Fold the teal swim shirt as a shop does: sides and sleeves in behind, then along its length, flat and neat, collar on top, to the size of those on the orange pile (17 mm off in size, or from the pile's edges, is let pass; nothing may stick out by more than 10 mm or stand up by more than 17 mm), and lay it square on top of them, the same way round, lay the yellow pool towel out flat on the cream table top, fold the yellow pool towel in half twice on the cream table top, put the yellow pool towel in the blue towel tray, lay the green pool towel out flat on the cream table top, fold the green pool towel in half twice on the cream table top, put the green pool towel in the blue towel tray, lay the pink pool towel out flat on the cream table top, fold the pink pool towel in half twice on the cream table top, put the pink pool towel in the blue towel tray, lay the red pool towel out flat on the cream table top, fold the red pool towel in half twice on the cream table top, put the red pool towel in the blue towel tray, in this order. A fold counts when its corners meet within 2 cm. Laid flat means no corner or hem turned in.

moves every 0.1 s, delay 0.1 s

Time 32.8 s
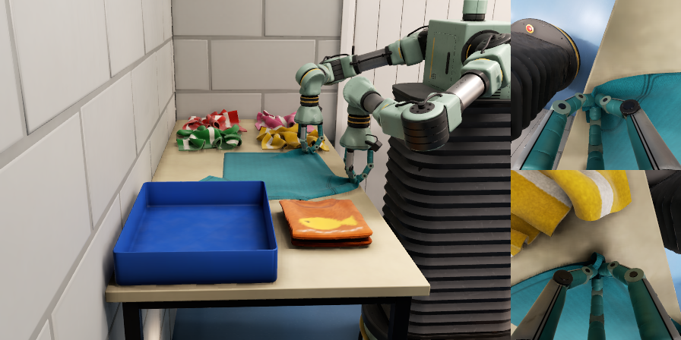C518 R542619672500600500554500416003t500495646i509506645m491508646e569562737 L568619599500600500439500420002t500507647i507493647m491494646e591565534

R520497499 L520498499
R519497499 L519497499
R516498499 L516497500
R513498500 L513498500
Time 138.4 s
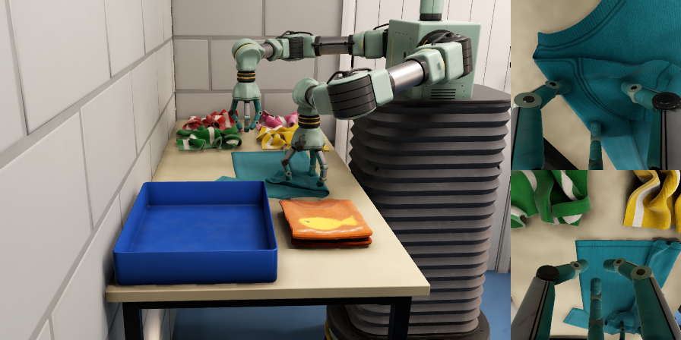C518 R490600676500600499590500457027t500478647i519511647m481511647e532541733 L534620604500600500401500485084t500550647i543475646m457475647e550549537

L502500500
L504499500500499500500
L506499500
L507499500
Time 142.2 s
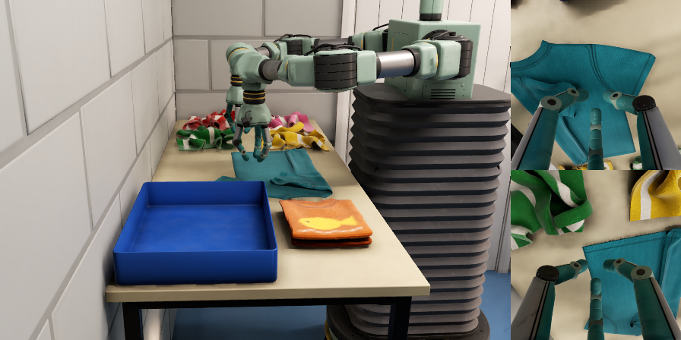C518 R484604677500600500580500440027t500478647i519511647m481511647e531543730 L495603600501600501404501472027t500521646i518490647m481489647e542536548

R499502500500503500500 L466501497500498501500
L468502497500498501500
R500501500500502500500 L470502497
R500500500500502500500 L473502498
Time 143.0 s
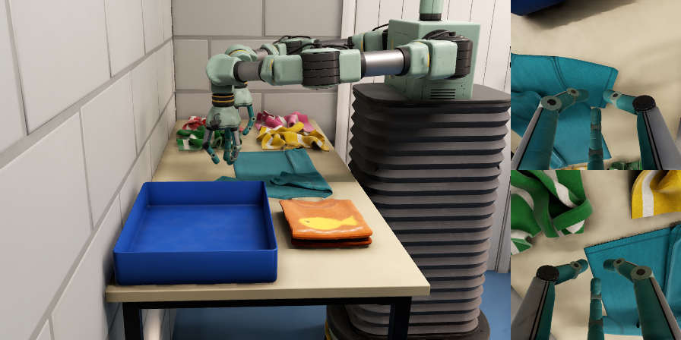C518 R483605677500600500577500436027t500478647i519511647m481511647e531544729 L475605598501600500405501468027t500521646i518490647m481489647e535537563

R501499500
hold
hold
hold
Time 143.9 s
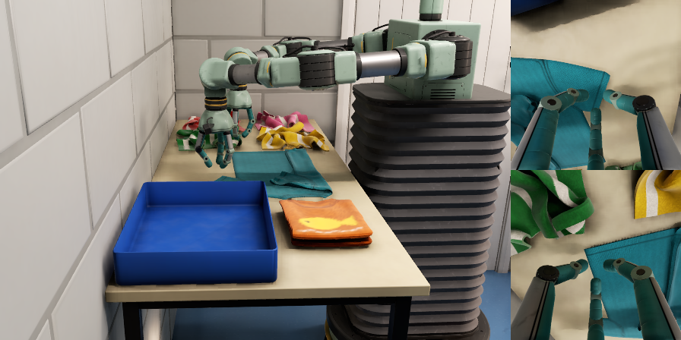C518 R483608677500600500577500437027t500478647i519511647m481511647e531546729 L470608598500600500406500467027t500521646i518490647m481489647e534539567

R499521500500497500500 L497521497
R500520500 L499520498
R501519500 L501519499
R501516500 L501515500
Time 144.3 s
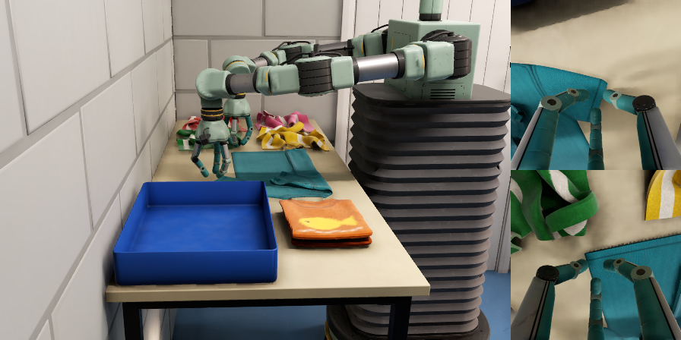C518 R482615677500600500579500439027t500478647i519511647m481511647e531549728 L468615597500600500406501466027t500521646i518490647m481489647e533544571

R501512500 L501511500
L502507500
hold
hold
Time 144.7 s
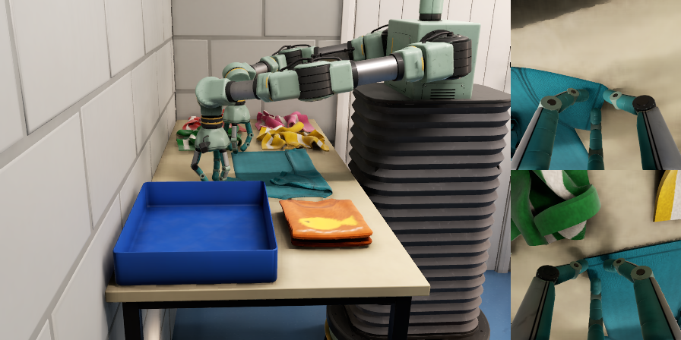C518 R482619677500600500580500440027t500478647i519511647m481511647e531552727 L468619597500600500406500466027t500521646i518490647m481489647e533547573

hold
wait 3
L503498499
hold
hold
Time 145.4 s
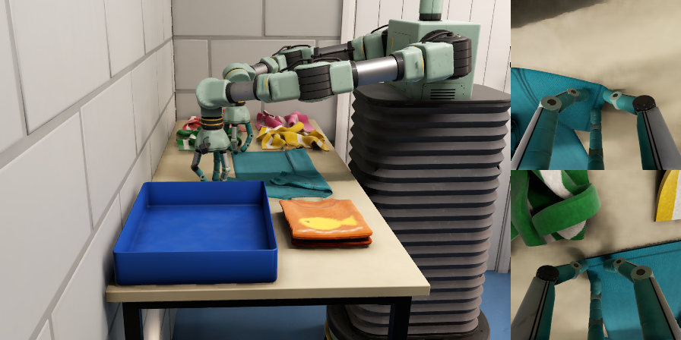C518 R482620677500600500580500440027t500478647i519511647m481511647e531553727 L468620597500600500406500466027t500521646i518490647m481489647e533547573

hold
R501499500 L503498500
R501500500 L503499500
R501501500 L503500500
R502502500 L502501500
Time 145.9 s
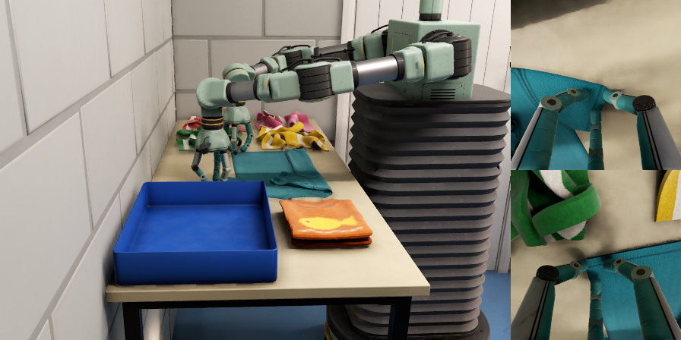C518 R482620677500600500580500439027t500478647i519511647m481511647e531553727 L468620597500600500406500466027t500521646i518490647m481489647e534547572

R502502500 L502502500
R501502500 L502502500
R501502500 L502503500
R501502500 L503503500
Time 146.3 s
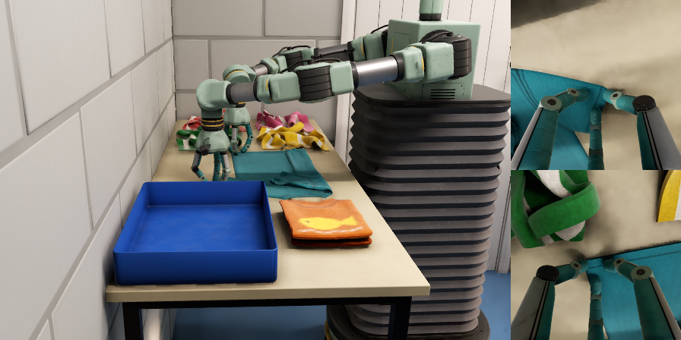C518 R482621677500600500580500439027t500478647i519511647m481511647e531553727 L468621597500600500406500466027t500521646i518490647m481489647e534547572

R501502500 L503502500
R501502500 L503501500
hold
L502500500500499500500
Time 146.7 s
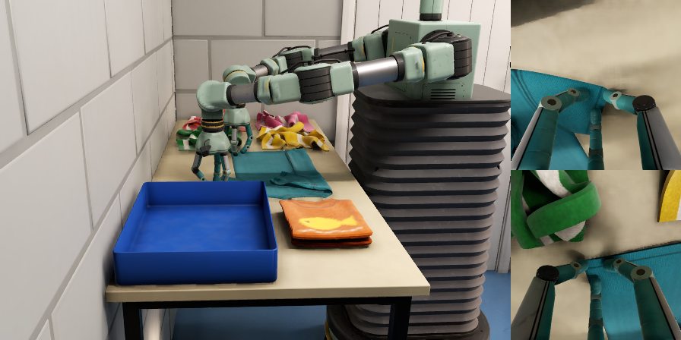C518 R482621677500600499580500439027t500478647i518511646m482511647e531554727 L468621597500600500406500466026t500521646i518490647m481489646e534548573

Li501499500
hold
L502500500
hold
L502501500
hold
Lt500501501i501499501
Li501498501
Rm499500500
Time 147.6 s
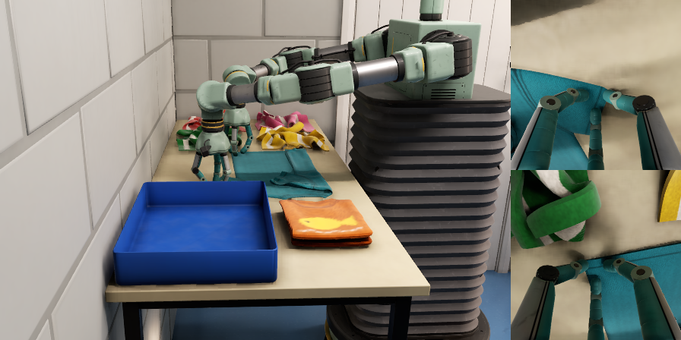C518 R482621677500600499580500440027t500479647i518511646m481511646e531554726 L468621597500600500406500465026t500521647i518489646m482489646e534548573

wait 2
R502501500t500505500i496498500m504498500 L503502500t500495500i496502500m504502500
R502501499
R503502499t500505500 L504501500t500495500
R503502499t500505500i496498500m504497500 L505501500t500495500i496502500m504503500
R503501499t500505500i496498500m504497500 L505501501t500495500i496502500m504502500
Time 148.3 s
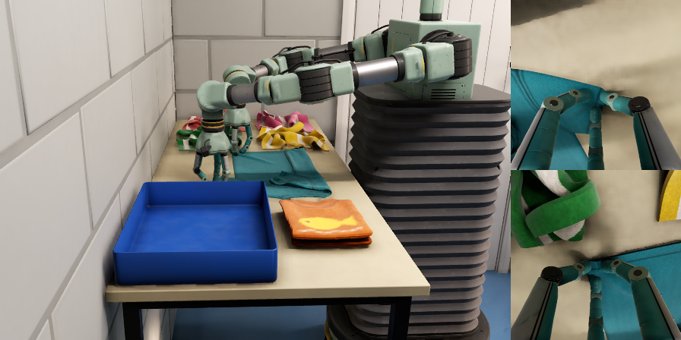C518 R482621676500600500580500440018t500484647i515509646m485509646e531554726 L468622597500600500406500465018t500516647i515491646m485491646e534548573

R504502499t500505500m504498500 L505501501t500495500i496502500m504502500
R504502499t500505500i496498500m504498500 L505501501t500495500i496502500m504502500
R504502499t500505500m504498500 L505501500t500495500i496502500m504502500
Rt500505500i497498500m504498500 L505502500t500495500i497502500m504502500
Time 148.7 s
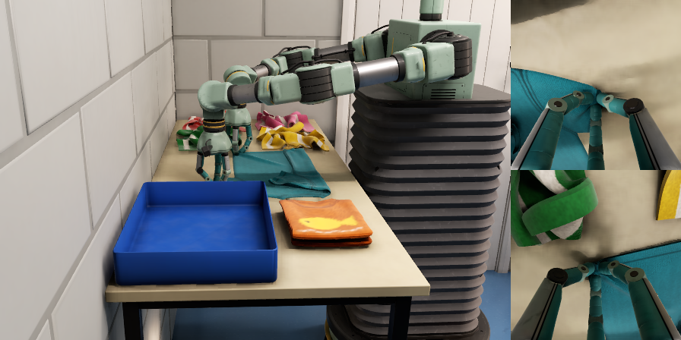C518 R482621676500600499580500440008t500490647i511506646m488506646e531554727 L469621597500600500406500465007t500510647i511494646m489494646e534548571

R503502499t500505500i497498501m504498500 L504502500t500495500i496502500m504502500
Rt500506500i496498501m505498500 Lt500498500i496503500m504503500
R502502500t500501499i495497500m505497500 L503502500t500500499i495503500m505503500
Ri498499499m506496499 L503502500i499501499m506503499
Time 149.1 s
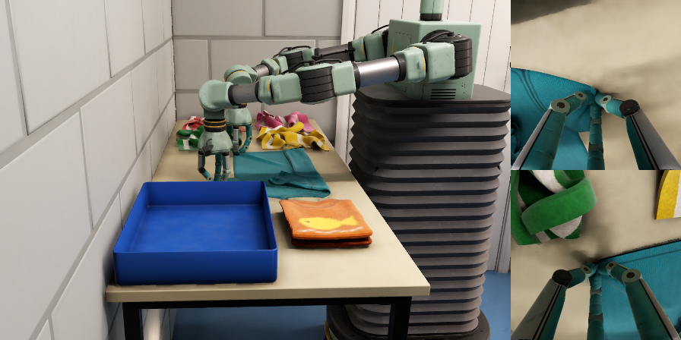C518 R483621676499600499580500440005t500492649i509506648m490506648e531554727 L469621597500600500406500465004t500508648i509494648m491495648e534548571

R502503500t500511495i489494494m511494494 Lm507504499
Rt500525486i474486480m526486480 Lt500490496i489506494m511506494
Rt500535475i463479464m537479463 Lt500478487i474515481m525514480
R502502500t500537471i460477458m540477457 Lt500468477i462521465m536520463
Ri461477459m539477458 Lt500466473i460522459m538522457
Rt500536472i461477460 Li461522460m537521459
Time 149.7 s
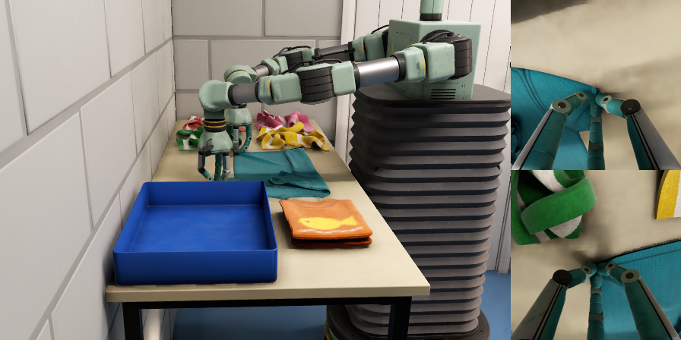C518 R483621676500600499580500440001t500493648i508505647m492505647e531554727 L470621597500600500406500465000t500507647i509495647m494497647e534548571

hold
Lt500468475
hold
R502501500 L503500500
R502500500 L504498500500501500500
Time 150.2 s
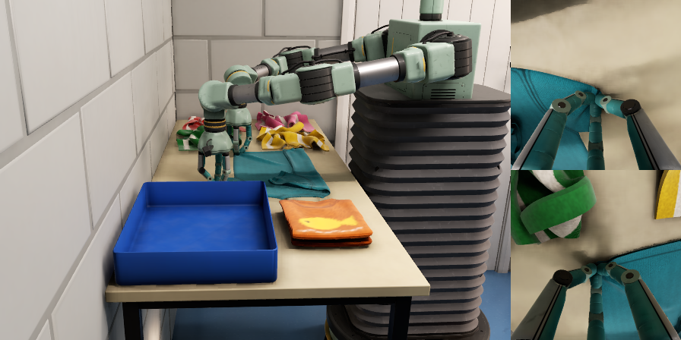C518 R483621676500600499580500440001t500493648i508505647m492505647e531554727 L470621597500600501406500465000t500507646i509496646m495497646e534548571

R503499500501499500500 L505496500m536521460
R503498500501498500500 L506493500499501500500
R503496500501497500500 L507490500499501500500
R504495501500497500500 L508488500
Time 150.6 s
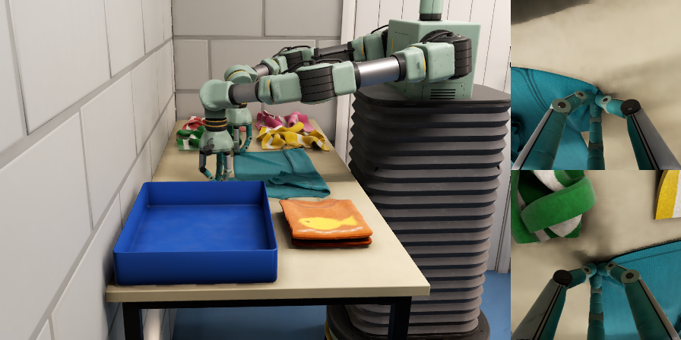C518 R483621675500600500580500441001t500493647i508505647m492505647e531553727 L471621597500600500406500466000t500507646i509496646m495497646e534547569

R504494501500497500500 L509487501500501500500
R504494501500496500500 L510486502500502500500
R504493500500496500500 L511485502
R505493500500495500500 L513484501499502500500
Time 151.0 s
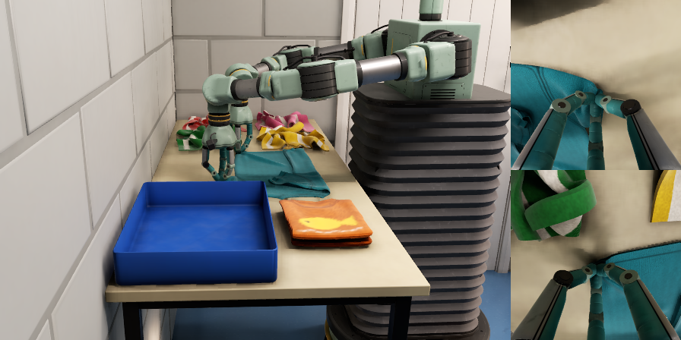C518 R484620676500600500583500444000t500494647i506504646m492506647e531552727 L473617598500600500405500467000t500507646i509496646m495497646e535545566

R505492500500495501500m539477459 L515482502499502501500
R506492501500494502500 L518481502500503503500
R506492501500494504500 L520481503500503504500
R507492501500494505500 L522480503500504505500
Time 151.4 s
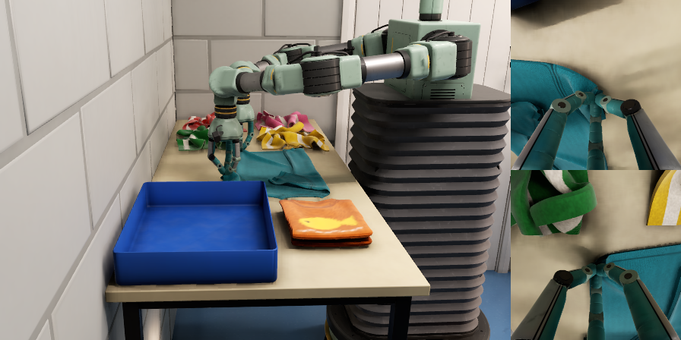C518 R485618676499600500586501449000t500494647i506504646m492506647e531551729 L477612598498600499405498470000t500507646i509496646m495497646e536541561

R508492500500494505500 L523480503499504506500
R508492501500494505500 L524481503499504506500
R508493501500493505500 L524482503499503505500
R508493500500493504500 L523483503500503505500
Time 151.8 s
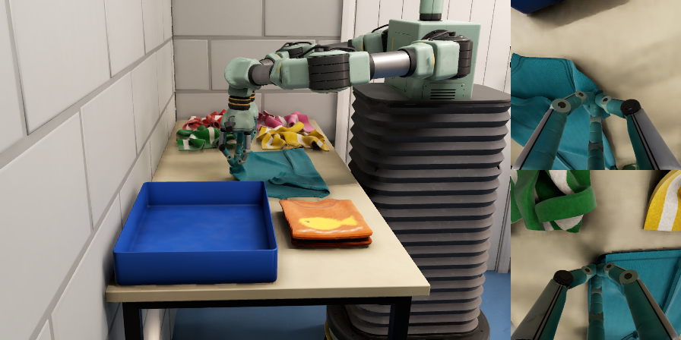C518 R487616676493600500589506454000t500494647i506504646m492506647e533550732 L484606599492600498404491474000t500507646i509496646m495497646e539538552

R508494500500493504500 L522484503500503504500
R508494501500493504500t500534473 L521486503500503504500
R508494501500493504500 L521486503499503504500
R508494501501493503500 L520487503499503504500
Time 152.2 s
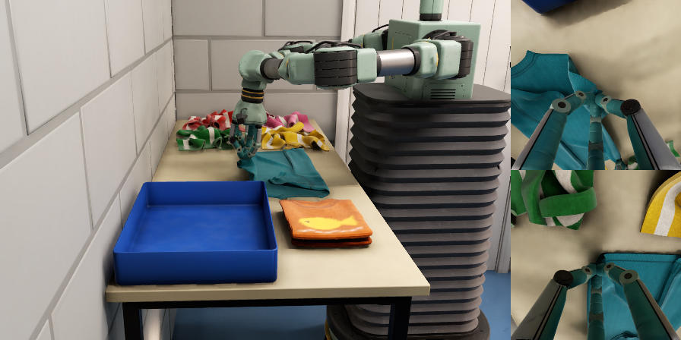C518 R489614676488599499592510461000t500494647i506504646m492506647e534549735 L490602600487599498404487477000t500507646i509496646m495497646e542535547

R508495501501494503500 L520489503499502503500
R508496500501494503500 L519490502499502503500
R507496500500495503500 L517491502499502503500
R507496500500495502500 L515492502500502503500
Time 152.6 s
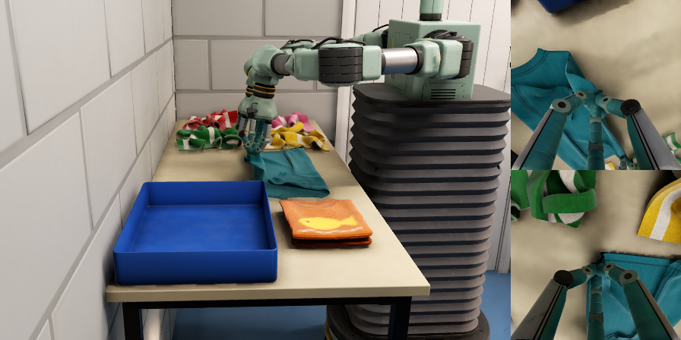C518 R491613676485599499594514468000t500494647i506503646m492505647e534548737 L496598601483598498404482480000t500507646i509496646m495497646e544533543

R506496500500496502500 L513493502500502502500
R506497500501496502500 L511494502500502502500
L508495502
L505497501
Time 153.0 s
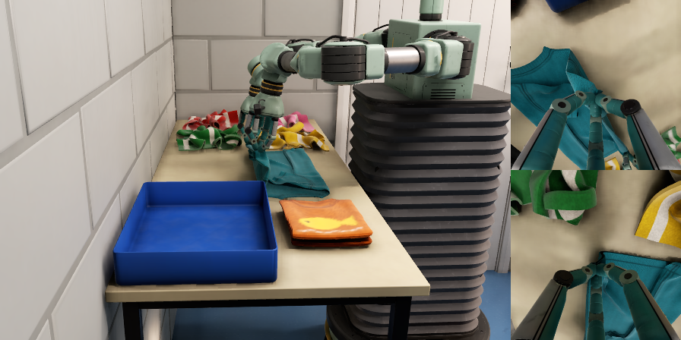C518 R493612676483599499595516472000t500494647i506503646m492505647e535548739 L500596601480598498404480482000t500507646i509496646m495497646e545532541

hold
hold
hold
hold
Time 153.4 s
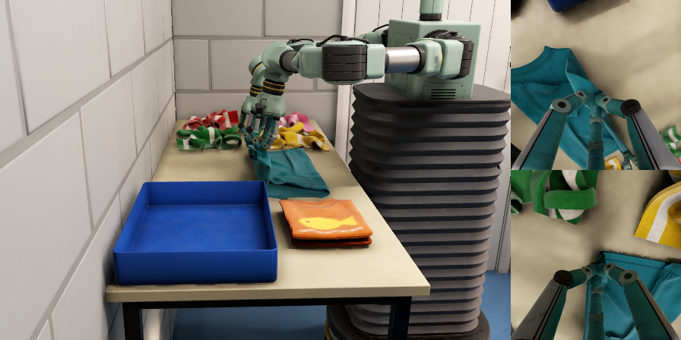C518 R493612676483598499595517473000t500495647i506503646m492505647e535548739 L500596601480598498404480482000t500507646i509496646m495497646e546532541

hold
L501499500
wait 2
R503500501500499501500 L502501501499500501500
R505501501500498502500 L504503501499501502500
R508503501500497502500 L507505501499501503500
R510504501500496502500 L509506501500501504500
R511505501501496503500 L510507501500501504500
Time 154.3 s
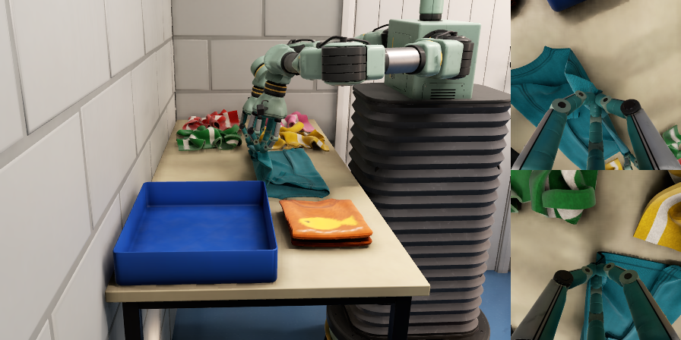C518 R494613676481598499595518475000t500495647i506503646m492505647e536548740 L501597602478597497404477483000t500507646i509496646m495497646e546532541

R512506501501496503500 L511508501499502504500
R512506501501495503500 L512509502499502504500
R512507501501495502500 L513510502499502504500
R512506501501494502500 L514511502499502504500
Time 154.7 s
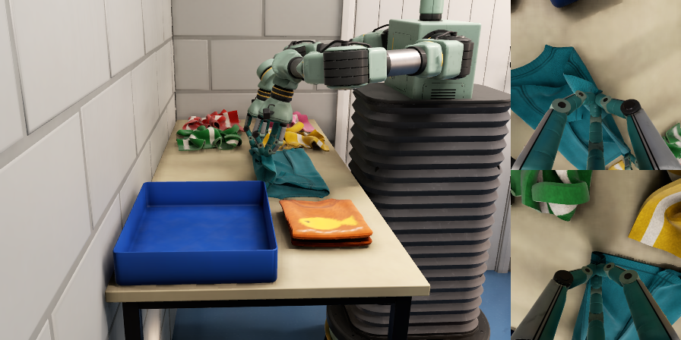C518 R497615677478598499596521480000t500495647i506503646m492505647e537550742 L504600602473596497405473485000t500507646i509496646m495497646e547534539

R512506501501494502500 L514511502499502503500
R512505501501494502500 L515511502499502502500
R511505501501495501500 L515511502499502502500
R510504501501495501500 L515512501499503501500
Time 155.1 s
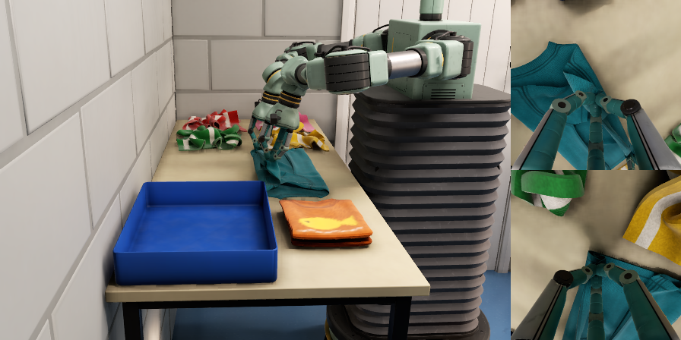C518 R501617677476597498596524486000t500495647i506504646m492505647e538551743 L508604603470595497406470487000t500507646i509496646m495497646e547536539

R509503501501495500500 L515512501
R507501501501495499500 L514512501500502499500
R506500501501495498500 L515512502500502498500
R505500501501495497500 L514511501500502497500
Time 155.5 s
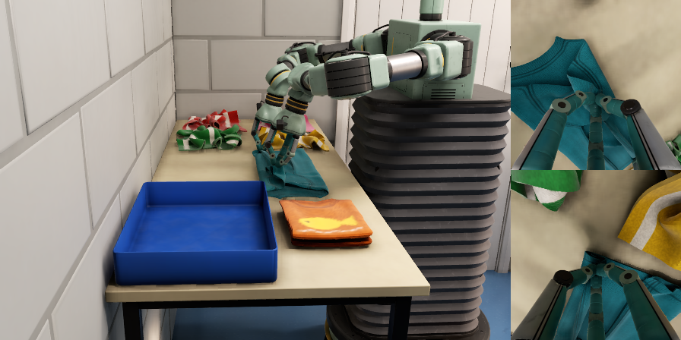C518 R503618677476597498597523492000t500495647i506504646m492505647e539551744 L513608603470595497405470490000t500507646i509496646m495497646e548539538

R505500501501496497500 L514510501500502497500
R505500501501496496500 L513509501500501496500
R504500501502496496500 L513508501500502495500
R504500501502496495500 L512507501500502494500
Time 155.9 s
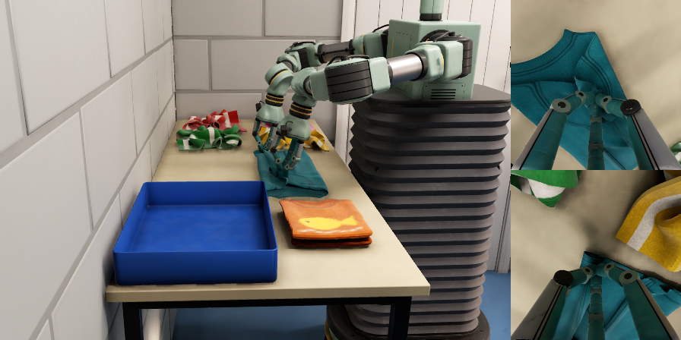C518 R504619677480598498598520497000t500495647i506504646m492505647e539551744 L517612603473596497404473491000t500507646i509496646m495497646e548541538

R504499501501496494500 L511506501500502493500
R504499501501496493500 L510504501500502491500
R503499501501496493500 L509503501500502490500
R503499501501497494500 L507502501501502490500
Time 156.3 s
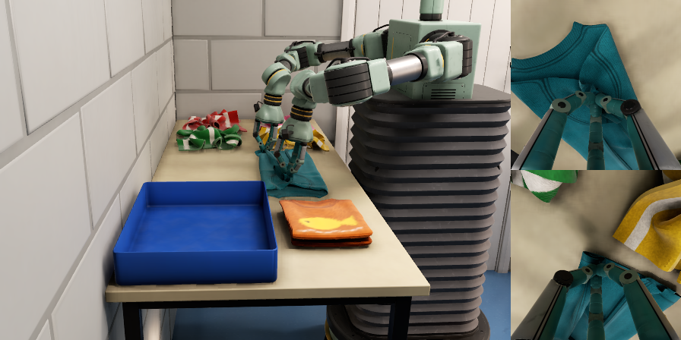C518 R506619678487599499599513501000t500495647i506504646m492505647e538550744 L520614604481598498402481493000t500507646i509496646m495497646e548543538

R503499501501497494500 L506501501501502491500
L504500501501502493500
L503499501
hold
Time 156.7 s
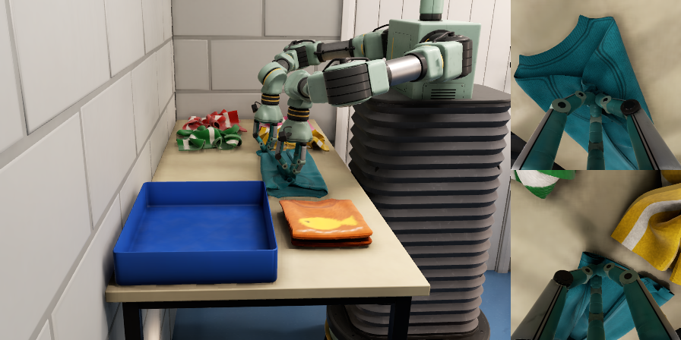C518 R506619678492600500600508504000t500495647i506504646m492505647e537549743 L522615604491600499401491495000t500507646i509496646m495497646e548543539

hold
hold
R501499500500500499500i464479462m539477459 L501499500500500499500i461521462m535520462
R501499500500500497500t500523483i473484475m530482473 L501499500500500498500t500477483i470516474m526515474
R500499500500500496500t500502495i494496493m509494491 L501499500500501497500t500497495i491504492m505503492
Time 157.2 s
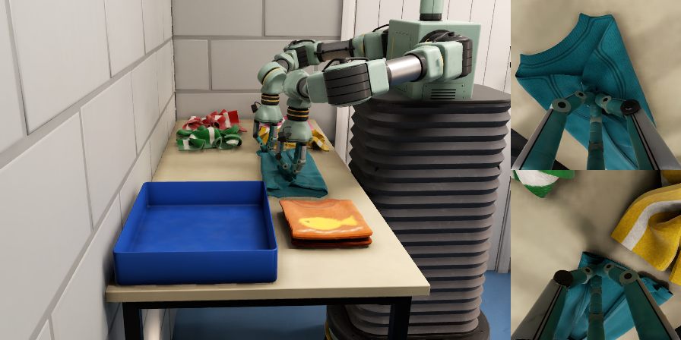C518 R506619678493600500600507505000t500495647i506504646m491505647e537549742 L523615604492600499400492496000t500507646i509496646m495497646e548543539

R500498500501500495500t500486499i511506500m492504498 L501499500500501496500t500513500i508495500m488493500
R500498500501500495500t500483500i514508501m490506499 L501499500500501495500t500515501i510493501m486491501
R501498500501500495500t500482502i516510503m489507501 L501499500500501495500t500517502i512492502m485489503
R501498501500500495500t500492501i509505502m493504501 L501499500501501495500t500507501i507495502m492495502
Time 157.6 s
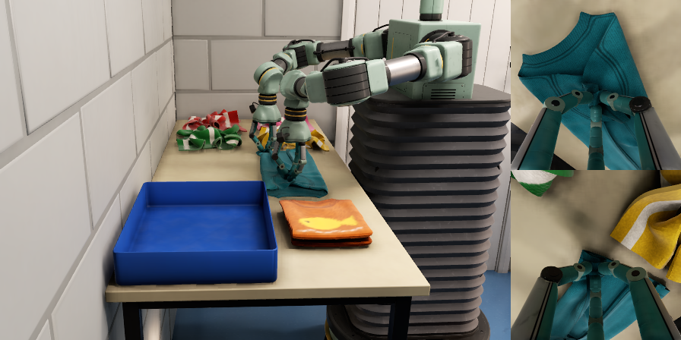C518 R506619678499600500600501505019t500482646i514508645m485509645e536549741 L523615604497600499400497497019t500519646i515492646m485492645e547543539

R501498501500500495500t500499501i502501501m498501501 L501499500501501495500t500501501i502499501m498499501
R501498501500500495500t500502499i498499499m502499499 L501499500501500494500t500498499i498501499m502501499
R501498500501500495500t500509497i488493495m511494495 L502499500500500494500t500492497i489506495m511506495
R502498500501500494500t500516493i480489489m520489489 L503499500500500493500t500486494i482510491m517510491
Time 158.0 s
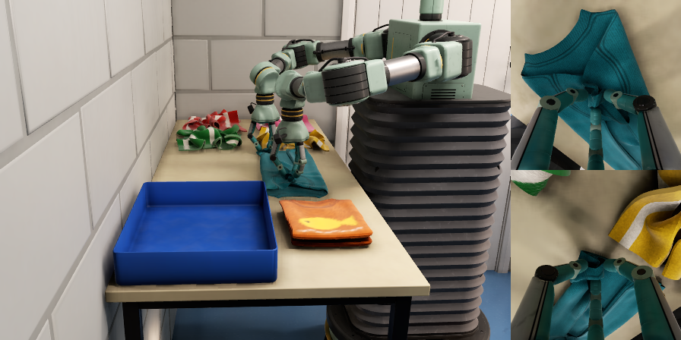C518 R507619678504600500600495505027t500478646i519511646m482511646e536548740 L523615604503600500400503497027t500522646i518489646m481489646e547543540

R502498500501500493500i481489490m519489490 L503500500501500492500t500501501i502499501m499499501
R503498501501500492500t500507497i491495496m509495496 L505500500501500491500m493496504
R504498501501500492500t500501500i497500500m503499500 L506501500501500490500i511493505m489494505
R505498501501500492500t500499501i500501501m501501501 L507500500501500490500i505497502m495497502
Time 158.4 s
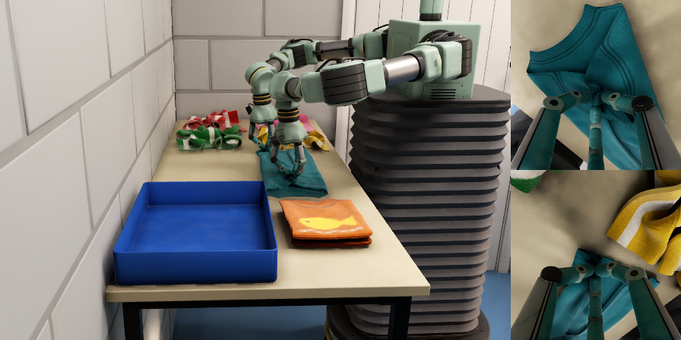C518 R507619678512599502599488505004t500488642i508503641m492504641e535548738 L524616604512599500401512497021t500520646i516491645m484491646e546543541

R506498501500500493500t500498502i501502502m499502502 L508500500501500491500
R506498501500500494500t500497502i502503502m498502502 L509500500501500492500
R507498501500500495500t500497502i503503502m497502502 L509500501500500494500
R507498502i503502502m498502502 L510500501500500496500
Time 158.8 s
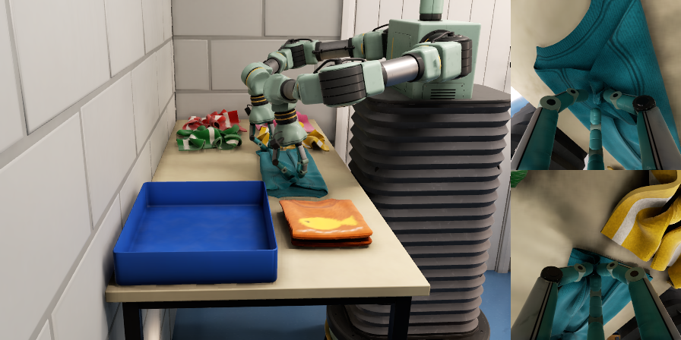C518 R509618679520598502598480505008t500486644i509505644m490505644e534547737 L526616604522598501402522498027t500522647i518489646m482489647e546544542

R507499502m498502502 L510499501
R508499502t500494501i508504502m492505502 L512499500
R508499501 L512499500
R509499501t500495501 L513499500
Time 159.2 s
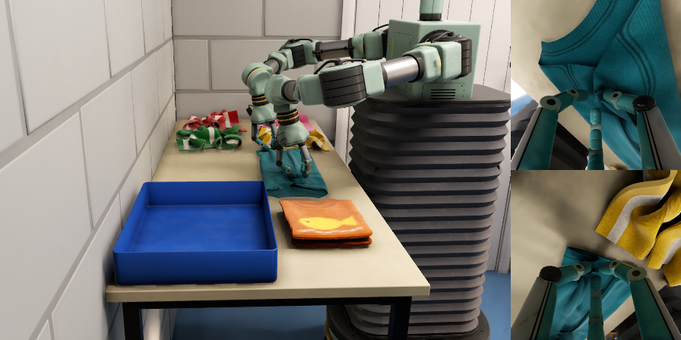C518 R511618679522598502597478504018t500482646i514508646m486509646e534547737 L529616604524597501403524498027t500522647i518489646m482489647e546544542

R509499501 L513499501
R509499501 L514499501
R509499501 L515499501
R509498501 L515499500
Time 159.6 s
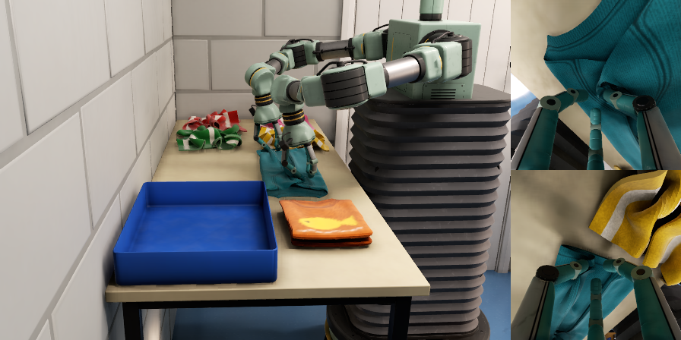C518 R513618679522598502597478505027t500479646i519510646m481511646e535548738 L533616604524597501403524497027t500522647i518489646m482489647e547545540

R509498502 L515498500
R509498502 L515498501
R509499502 L515498501
R509499501 L515499501
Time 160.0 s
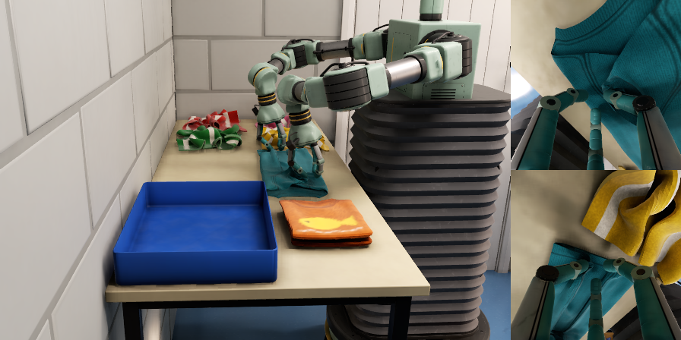C518 R516618680522598502597478504027t500479646i519510646m481511646e536548740 L538616604524597501403524497027t500522647i518489646m482489647e548545539

R509499501 L515499500
R509499501 L514499500
R509499501 L513499500
R508499501 L513499500
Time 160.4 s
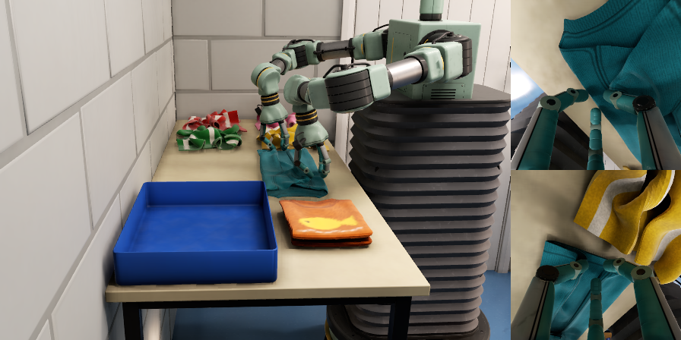C518 R518618680522598502597478505027t500479646i519510646m481511646e536548741 L542616604524597501403524498027t500522647i518489646m482489647e549546538

R508499501 L512499500
R508499501 L511499500
R508498501 L509499500
R507497501 L508497500
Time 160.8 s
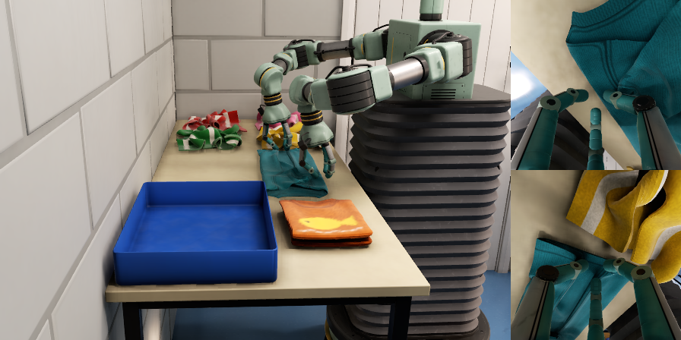C518 R521618681522598502597478505027t500479646i519510646m481511646e537549742 L546616604524597501403524497027t500522647i518489646m482489647e550547537

R506494500500500501500 L507495500500500501500
R506491500500500502500 L506491500
R506488500500500503500 L506489499500500502500
R506486501500500503500 L505486499500500502500
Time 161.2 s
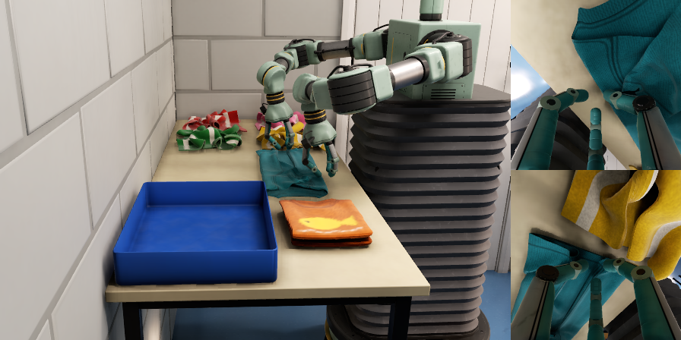C518 R522617681521598502598479505027t500479646i519510646m481511646e537548743 L547615604523597501403523498027t500522647i518489646m482489647e550546536

R506485501500500504500 L504486499500500503500
R504488501 L503489499
hold
hold
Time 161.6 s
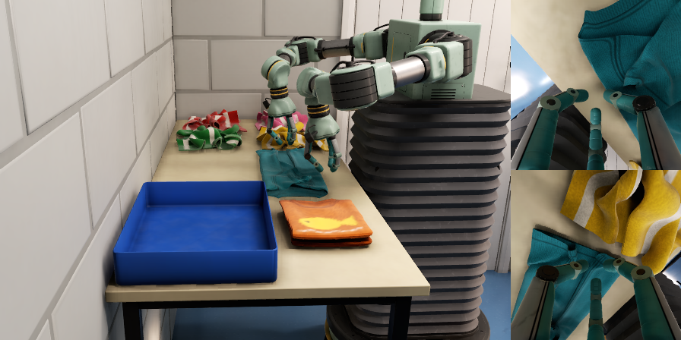C518 R524613681517599502598483504027t500479646i519510646m481511646e538546745 L548611604521598501402521497027t500522647i518489646m482489647e550544535

hold
hold
R502495495500501501500 L498496500500501501500
R503491491 L494492498500503502500
R504486485500502503500 L490488497500505503500
